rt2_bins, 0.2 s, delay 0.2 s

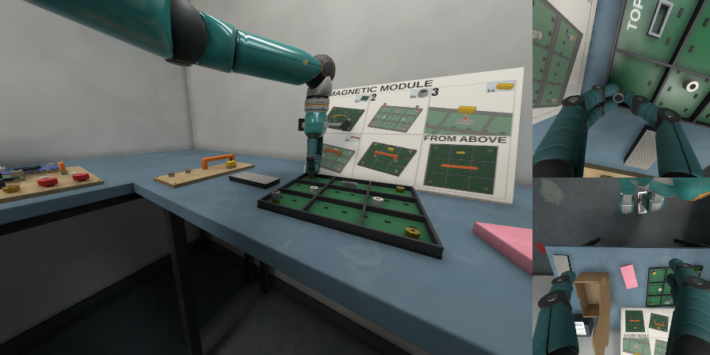R 290 -150 1085, 0 0 -100, 0 100 0, 126, tips 0 -75 146, 12 74 147, -12 74 147. L 637 199 832, 1 1 -100, -98 -22 -1, 5, tips 0 11 145, 12 -11 146, -12 -12 146. Base. Head 33 16. Camera 172 50 941, 81 52 -27, 54 -84 0

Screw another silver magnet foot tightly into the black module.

0 128 128 128 128 128 128 0 128 128 128 128 128 128 128 128 128 128 128 128 128 128 102 255 128 128 128 128 128 128 128 128 128 128 128 128 128 128
